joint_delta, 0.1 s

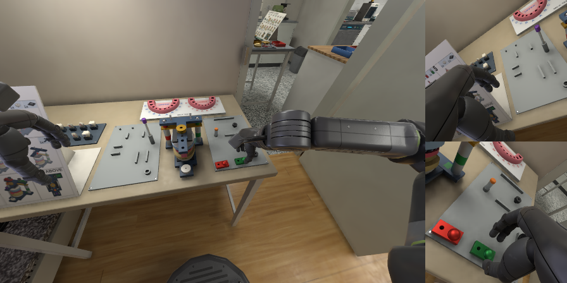R joints 109 61 -93 135 60 -80 76, 445 -195 870, 0 0 -100, 100 2 0, 37, tips 15 21 124, 24 73 126, 6 73 126, -10 40 66, -21 39 59. L joints 147 66 -99 134 89 -92 75, 394 247 1013, 1 0 -100, -99 -17 -1, 74, tips 15 -2 124, 24 -91 126, 7 -92 125, -10 -40 66, -21 -39 59. Torso joints 167. Base. Camera 171 -17 1247, 67 -16 -72, -20 -98 4

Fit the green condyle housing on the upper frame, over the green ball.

R489502494502484506504501t500500500i500500500m500500500l500501499 L500500500500500500500501t500500500i500500500m500500500r500500500l500500500 B500500500
